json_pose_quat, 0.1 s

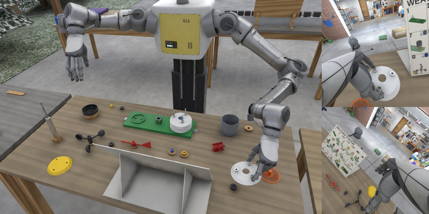R 566 -299 414, 0 0 -100, 97 26 0, 104, tips 9 -10 133, 25 112 135, 6 113 135, -11 113 131. L 637 421 97, 8 -34 -94, -97 -26 1, 49, tips 11 -6 134, 17 -94 136, 7 -48 69, -11 -46 61. Base. Camera 1284 326 847, -75 -30 -59, -32 94 -7
{"right": {"position": [0.566, -0.299, 0.414], "rotation": [0.001, -0.608, -0.794, -0.001], "gripper": 0.104, "thumb": [0.009, -0.010, 0.133], "index": [0.025, 0.112, 0.135], "middle": [0.006, 0.113, 0.135], "ring": [-0.011, 0.113, 0.131]}, "left": {"position": [0.637, 0.421, 0.097], "rotation": [0.115, 0.781, -0.598, 0.138], "gripper": 0.049, "thumb": [0.011, -0.006, 0.134], "index": [0.017, -0.094, 0.136], "middle": [0.007, -0.048, 0.069], "ring": [-0.011, -0.046, 0.061]}, "base": [0.000, 0.000, 0.000]}

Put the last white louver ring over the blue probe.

{"right": {"middle": [0.007, 0.113, 0.135]}, "left": {"position": [0.618, 0.393, 0.105], "rotation": [0.132, 0.725, -0.663, 0.130], "gripper": 0.034, "thumb": [0.011, -0.014, 0.134], "index": [0.016, -0.085, 0.136], "ring": [-0.011, -0.045, 0.062]}}
